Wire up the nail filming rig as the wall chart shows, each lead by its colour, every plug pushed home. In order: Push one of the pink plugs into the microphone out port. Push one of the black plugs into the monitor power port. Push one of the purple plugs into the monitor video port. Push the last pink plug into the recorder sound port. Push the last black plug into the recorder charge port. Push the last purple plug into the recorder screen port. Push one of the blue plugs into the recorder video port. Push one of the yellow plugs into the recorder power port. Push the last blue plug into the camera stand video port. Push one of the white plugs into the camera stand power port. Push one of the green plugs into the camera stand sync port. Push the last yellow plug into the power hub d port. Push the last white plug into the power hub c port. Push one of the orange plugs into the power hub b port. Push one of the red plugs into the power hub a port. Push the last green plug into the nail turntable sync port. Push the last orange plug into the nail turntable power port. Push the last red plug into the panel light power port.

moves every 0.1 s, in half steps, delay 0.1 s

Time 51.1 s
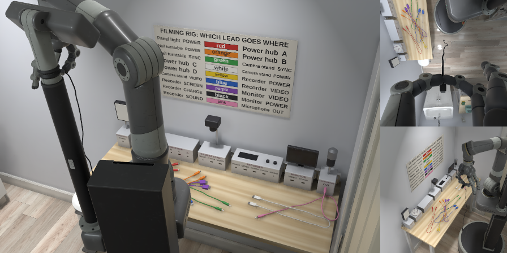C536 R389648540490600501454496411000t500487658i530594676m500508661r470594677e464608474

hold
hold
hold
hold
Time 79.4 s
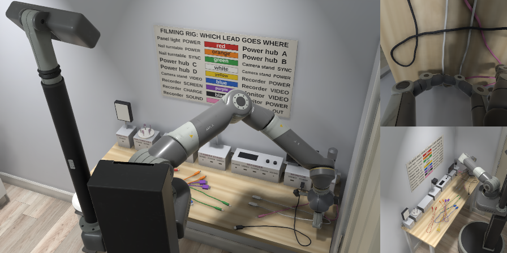C536 R612817523510600499542497591000t500488659i530617663m500507662r470617664e528692546

R500432500i500492505r500492505
R502422498500498500500i500492505r500492505
R503410496i500492505r500492505
R502402498500498502500i500492505r500492505
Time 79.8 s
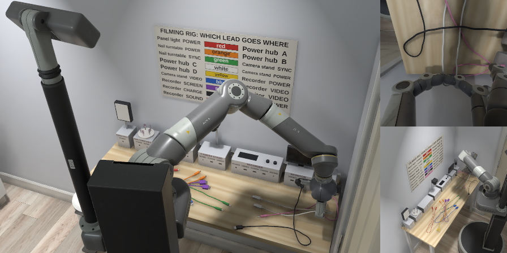C536 R613798522510599500541496591000t500488659i530606670m500507662r470606670e524679547

R502394498500496502500i500492505r500492505
R504388499i500493504r500493504
R504384499500498502500
R502382498500496502500
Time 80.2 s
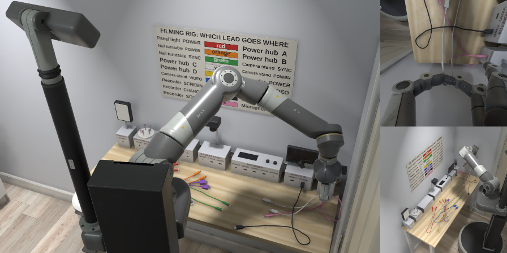C536 R613777522510599500539496592000t500488659i530598675m500507662r470599675e520668545

R502382500500496500500
R502382500500496500500i500499500r500499500
R502382500500496502500
R502382500500496502500i500499500r500499500
